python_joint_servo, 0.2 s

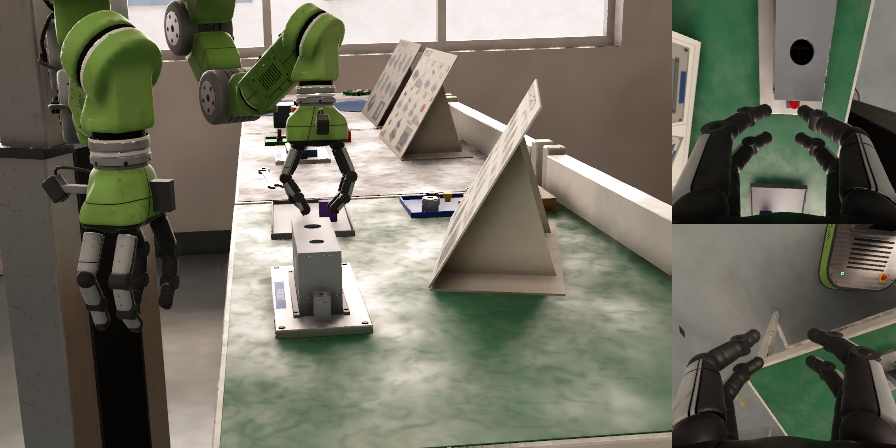R joints 49 -37 96 51 124 144 -22, 315 -470 109, 0 1 -100, -11 99 1, 52, tips 18 -34 147, 18 34 146, -18 34 147, -18 -33 146. L joints -35 -50 85 83 63 -147 124, 323 6 111, 4 -10 -99, -88 -47 1, 28, tips 18 22 146, 18 -22 146, -18 -22 147, -18 22 147. Torso joints 691. Base. Camera 844 -1200 412, -37 90 -24, 93 37 -3
right.servo_j([0.860, -0.644, 1.680, 0.891, 2.156, 2.505, -0.390])
right.gripper.move(0.052)
right.move_thumb(0.018, -0.034, 0.147)
right.move_index(0.018, 0.034, 0.146)
right.move_middle(-0.018, 0.034, 0.147)
right.move_ring(-0.018, -0.033, 0.146)
left.servo_j([-0.617, -0.870, 1.476, 1.448, 1.099, -2.562, 2.169])
left.gripper.move(0.028)
left.move_thumb(0.018, 0.022, 0.146)
left.move_index(0.018, -0.022, 0.146)
left.move_middle(-0.018, -0.022, 0.147)
left.move_ring(-0.018, 0.022, 0.147)
torso.move(0.691)
base.move(0.000, 0.000, 0.000)

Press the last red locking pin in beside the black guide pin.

right.servo_j([0.859, -0.643, 1.680, 0.890, 2.155, 2.506, -0.391])
right.move_index(0.018, 0.034, 0.147)
right.move_ring(-0.018, -0.034, 0.146)
left.servo_j([-0.496, -0.771, 1.584, 1.262, 1.164, -2.640, 2.217])
left.move_thumb(0.019, 0.022, 0.146)
left.move_index(0.018, -0.022, 0.147)
